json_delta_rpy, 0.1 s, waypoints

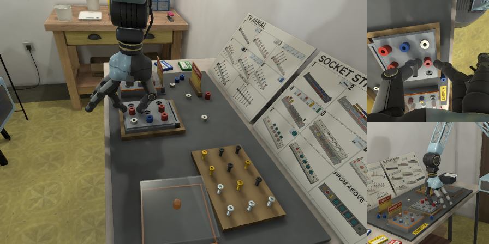R 413 366 75, -5 1 -100, -99 9 5, 26, tips 0 -26 176, 30 118 162, 0 24 178, -30 118 162. Camera 434 -233 483, 19 77 -61, 98 -18 7

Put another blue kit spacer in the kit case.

{"arm": {"position": {"x": 0.4, "y": -0.7, "z": 1.8}, "rotation": {"roll": 0.1, "pitch": 0.0, "yaw": -0.6}, "thumb": {"thumb_x": 0.0, "thumb_y": -1.0, "thumb_z": 0.0}, "index": {"index_x": 0.0, "index_y": 4.4, "index_z": -3.9}, "middle": {"middle_x": 0.0, "middle_y": 0.3, "middle_z": -0.3}, "ring": {"ring_x": 0.0, "ring_y": 6.2, "ring_z": -4.2}}}
